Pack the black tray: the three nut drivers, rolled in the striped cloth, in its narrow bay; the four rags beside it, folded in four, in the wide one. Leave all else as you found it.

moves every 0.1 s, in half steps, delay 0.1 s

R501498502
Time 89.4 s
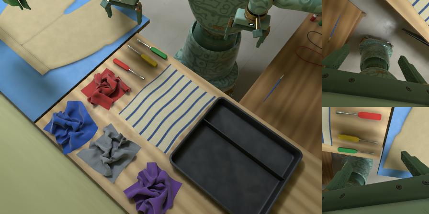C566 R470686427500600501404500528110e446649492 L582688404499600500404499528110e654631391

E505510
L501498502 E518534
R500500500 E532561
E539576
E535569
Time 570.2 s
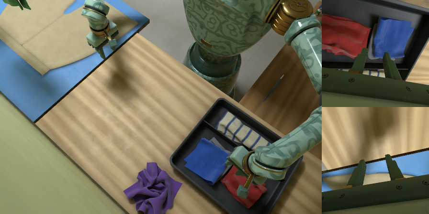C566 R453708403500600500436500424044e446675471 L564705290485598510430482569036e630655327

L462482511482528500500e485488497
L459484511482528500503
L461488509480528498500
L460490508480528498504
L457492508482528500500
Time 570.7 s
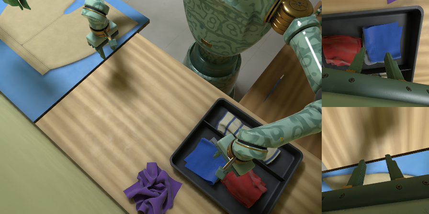C566 R453708403500600500436500424044e446675471 L554701292487599496448496586043e626654326

L457492508482528500504
L458494506480528501500
L455496506482528500504
L454500505482526497500
L454502505481528496504
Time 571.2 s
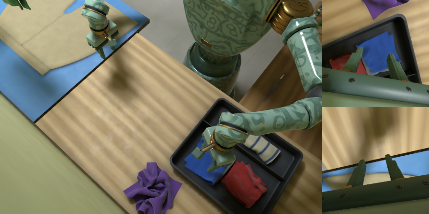C566 R453708403500600500436500424044e446675471 L542700294485597482474513595055e619654325

L453502503482528494500
L450502500482528494504
L449504499482528494500
L448506500483528496504
L446508498483528496500
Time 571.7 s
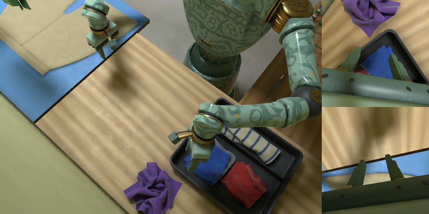C566 R453708403500600500436500424044e446675471 L528701294484594470501531595063e608656325

L445510497481528496504
L446512495481528496500
L446514495483530496504
L446514495483530496500
L446514495482526497503
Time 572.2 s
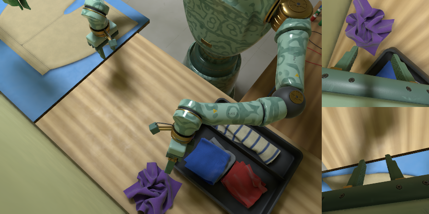C566 R453708403500600500436500424044e446675471 L513704293478589460528545585075e596660327

L446522495483518499500
L445530494486510502500
L451536494490502503500
L459538495493498504500
L472530495493496504500
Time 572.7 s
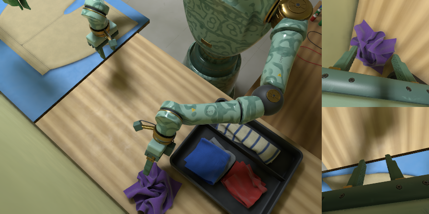C566 R453708403500600500436500424044e446675471 L498712291473583452540555573078e584665332

L485522497495496504503
L492510499
hold
hold
hold
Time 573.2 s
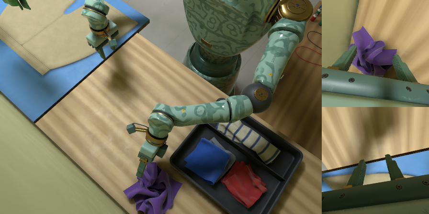C566 R453708403500600500436500424044e446675471 L493717291473581448538559572081e579668334

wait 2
L500498497
L496500493
L492502491
L492504491
L492506491499502498500
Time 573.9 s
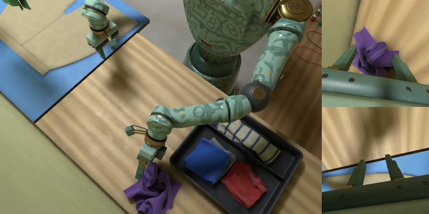C566 R453708403500600500436500424044e446675471 L492718289473581448538558572081e577668335

L494508492
L496512495
L497514497
L499512498
L500512500
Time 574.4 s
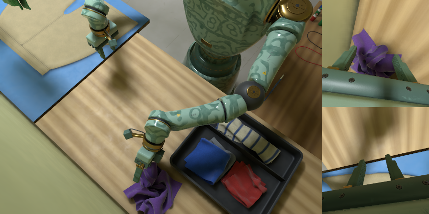C566 R453708403500600500436500424044e446675471 L490721287473581448539558571081e574670337

L500508500
L500504500
hold
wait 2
L501500502
L501502502
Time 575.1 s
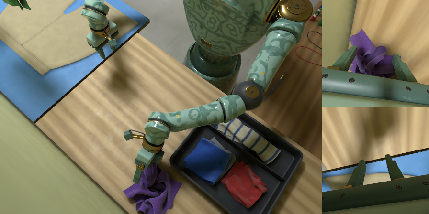C566 R453708403500600500436500424044e446675471 L490723287473581448539559571081e574671338

L500502500
L500502500
L501504502
hold
L498504504
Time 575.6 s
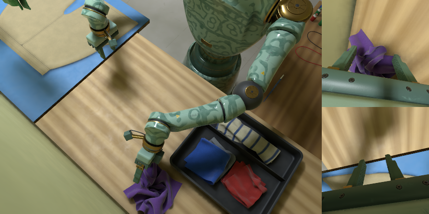C566 R453708403500600500436500424044e446675471 L490723287473581448539559571080e574671338

L494504508500502500500
L489504515
L486504520500504503500
L482504523
L482504523500504500500
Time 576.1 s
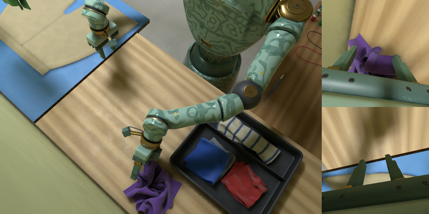C566 R453708403500600500436500424044e446675471 L488723290471581448540559570080e573671339

L482504523500504500500
L481504524501504502500
L481504524501504502500
L481502524500504500500
L481504524500504500500
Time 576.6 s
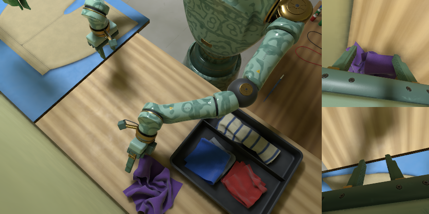C566 R453708403500600500436500424044e446675471 L483723296469581450542559569080e570671340

L482504523498504501500
L484502524500504503500
L482504523501504502500
L486504517
L490504513500502500500
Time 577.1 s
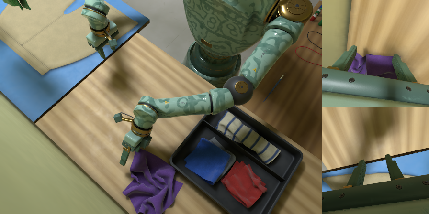C566 R453708403500600500436500424044e446675471 L478723302467581451545559567080e567672343

L495504510
hold
hold
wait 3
L495504507501502502500
L486504514501504502500
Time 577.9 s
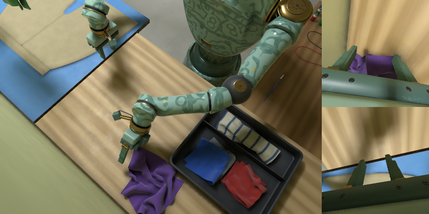C566 R453708403500600500436500424044e446675471 L477723303467581451545559567080e566672344

L478504524500506500500
L470504533500510500500
L467504538501512502500
L470504541501512502500
L472504544500510500500
